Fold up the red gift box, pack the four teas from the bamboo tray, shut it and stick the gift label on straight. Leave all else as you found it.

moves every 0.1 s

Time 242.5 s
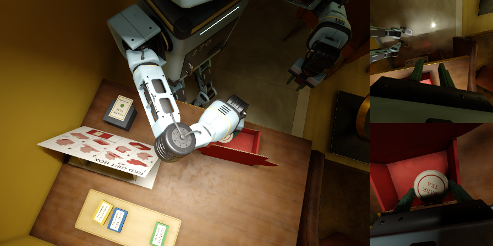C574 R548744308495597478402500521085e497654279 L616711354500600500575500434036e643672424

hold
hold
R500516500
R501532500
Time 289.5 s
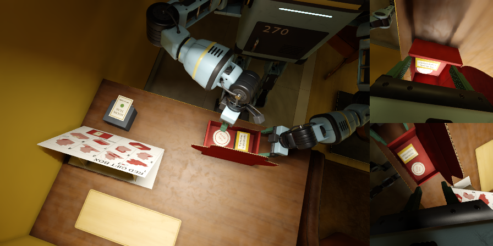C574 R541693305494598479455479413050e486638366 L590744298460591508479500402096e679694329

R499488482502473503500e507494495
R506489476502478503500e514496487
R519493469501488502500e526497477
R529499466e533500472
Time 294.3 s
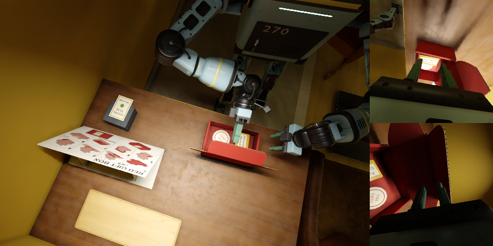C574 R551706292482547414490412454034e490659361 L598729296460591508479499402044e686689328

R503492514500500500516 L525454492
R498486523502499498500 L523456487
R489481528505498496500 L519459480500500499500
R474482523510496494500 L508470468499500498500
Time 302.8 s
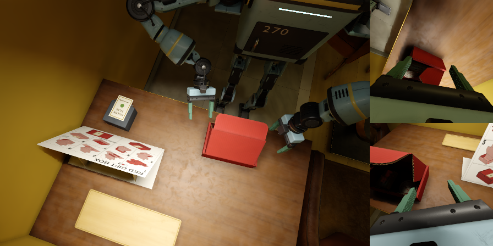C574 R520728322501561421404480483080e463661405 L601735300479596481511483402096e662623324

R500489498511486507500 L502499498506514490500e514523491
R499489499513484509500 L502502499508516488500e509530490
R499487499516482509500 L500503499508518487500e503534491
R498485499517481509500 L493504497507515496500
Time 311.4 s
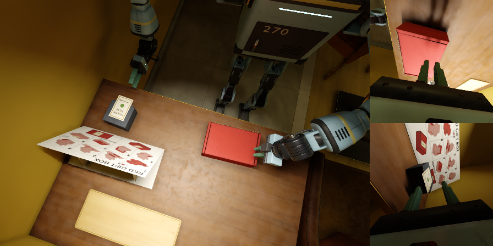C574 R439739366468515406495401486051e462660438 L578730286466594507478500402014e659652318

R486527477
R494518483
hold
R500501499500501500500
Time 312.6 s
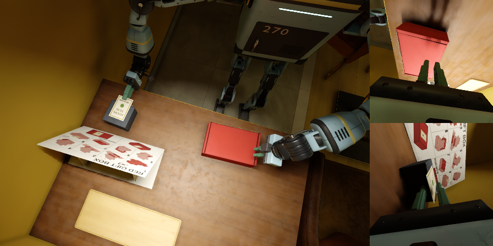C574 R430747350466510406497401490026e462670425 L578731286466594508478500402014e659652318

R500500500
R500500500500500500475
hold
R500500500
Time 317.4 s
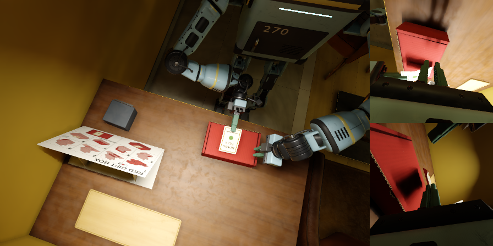C574 R554731308479521405496402479000e494699374 L578731286466594508478500402014e659653318

R500499500
hold
R500499500
hold
hold
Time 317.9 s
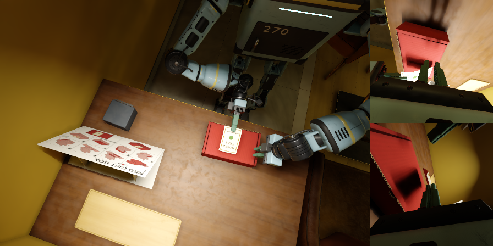C574 R554731308479521405496402480000e494698374 L578731286466594508478500402014e659652318

R500512501 L481508504
R500523503 L462517509
R500524503 L455521512
R500519502 L456520511
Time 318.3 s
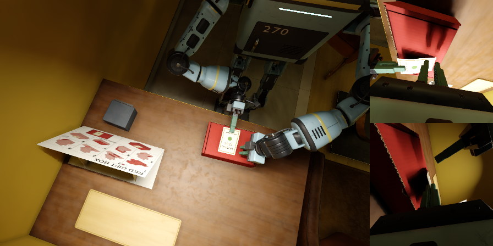C574 R554739309479521405496402480000e495702376 L563737289467594508478501402014e646659321

R501514501 L461526510
R501511500 L468531508
R500505500 L481525504
R500501500 L494514501
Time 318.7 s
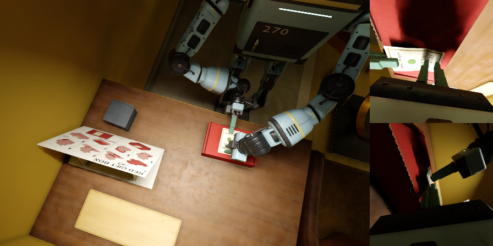C574 R554743309479521405496402480000e497704377 L551748292467594508478500402015e630670329

L500507499
L501508500
hold
hold
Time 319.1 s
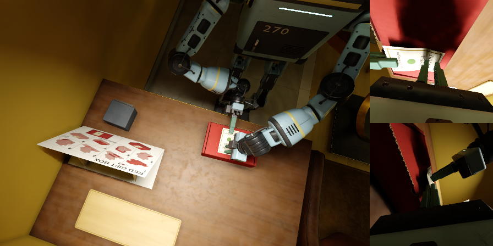C574 R555743309478521405495402479000e497704377 L551748292466594507478500402014e629670329

hold
hold
R500499500500500500514
Re500498497
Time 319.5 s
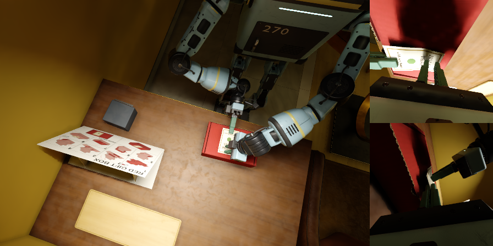C574 R555744309478521405495402479001e497704377 L551748292466594507478500402014e629670329

hold
hold
R500499502
R501498508
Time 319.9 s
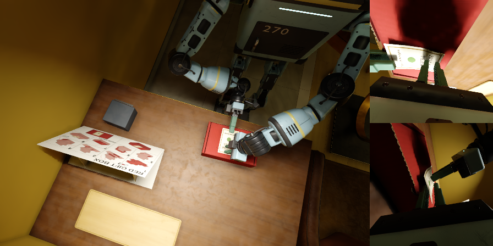C574 R555743310478521405495402479014e497704376 L551748292466594507478500402014e629670329

R504498516
R506497523
R494493525e491499509 L501503501501500499514
R472486519e473485515 L502494503
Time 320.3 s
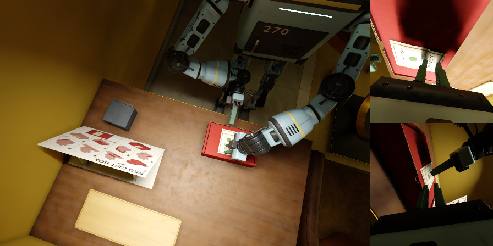C574 R553741320479521405495402479014e495705379 L552748292467594508478501402028e629670329

R457482513499500500540e462475522 L503487509
R452481511499500500540e460469527 L505483519
R452482508500500500540 L508491528e519476489
R452483503500500500529 L509502530
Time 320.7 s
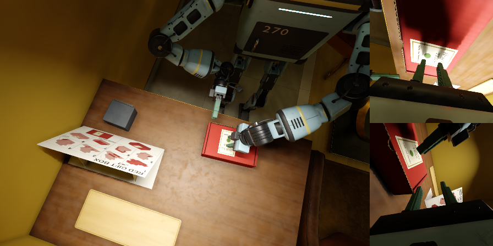C574 R535733324479521405496402480046e478692390 L553742299467594507478500402028e637661324

R451484500 L507511524
R451484499 L503517511
R462488500 L500516502
R482495500 L500511500500500500500
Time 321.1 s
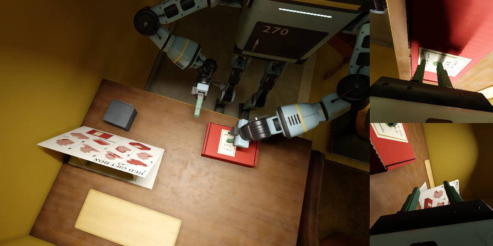C574 R515726323479521405495402480060e466678405 L555748306467594508478500402028e638662323

L500506500
L501506500
L503495500501500499532
L507476499
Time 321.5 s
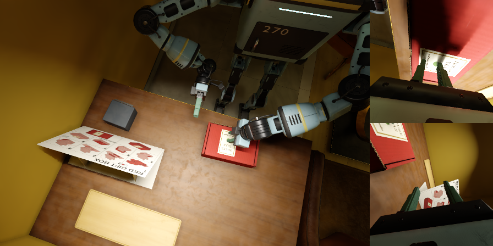C574 R514727323479521405495402480060e466678406 L555746306467594508478500402035e639661323

L516463497
L531467496
R501501501 L541478495
L545483493
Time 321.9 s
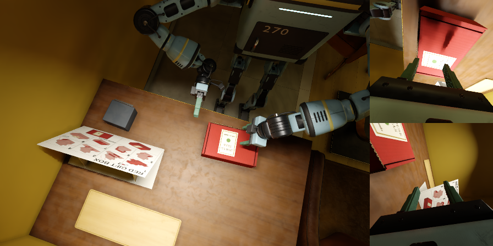C574 R514726323479520404495402480060e466678406 L570733304467594507478500402060e652649319

L546485493e544481495
L546485494e543482498
L546485494e544486501
L546485493e544488504
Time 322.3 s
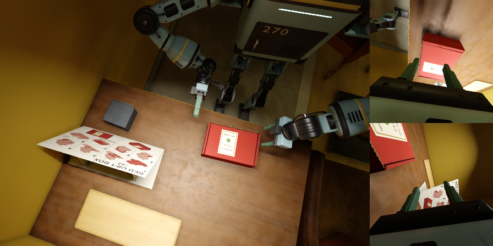C574 R514726323479520404495402480060e466678406 L590726301467594507478500402060e672641319

L546486493e543490506
L546486494e543492508
L536489495e533494508
L516495498
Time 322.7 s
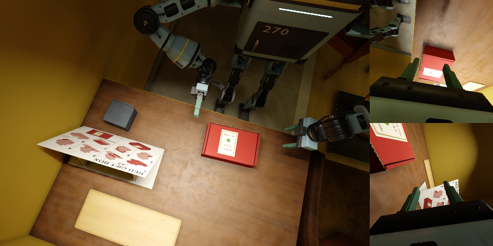C574 R514726323479520404495402480060e466678406 L607720299466594507478500402060e690638322

hold
hold
L500500500500500500500
hold
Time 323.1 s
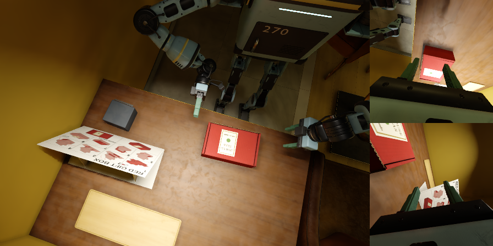C574 R514726323479521404495402480060e466678406 L607720299467594508478500402060e691637322

hold
hold
hold
hold
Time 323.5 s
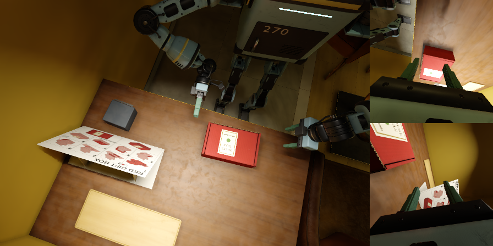C574 R514726323479521404495402480060e466678406 L607720299467594508478500402060e691637322

hold
hold
hold
hold
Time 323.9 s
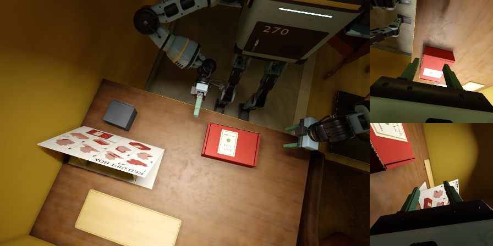C574 R514726323479520404495402480060e466678406 L607720299467594508478500402060e691637323

done
